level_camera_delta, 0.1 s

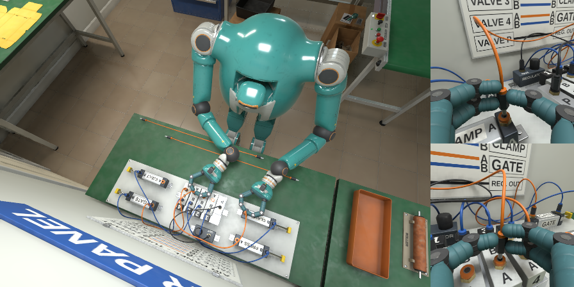R -137 860 145, -71 9 -69, -70 -11 71, 5, tips 0 -13 130, 12 8 130, -12 10 131. L 78 860 61, -65 9 -75, -74 15 66, 6, tips 0 13 130, 12 -9 131, -12 -10 131. Base. Camera 955, -5 92 39, 100 5 0

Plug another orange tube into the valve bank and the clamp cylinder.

R500505500500500500495t500506496i500496498m500494497 L501504500500500500494t500494496i500504498m500506497 B500500500
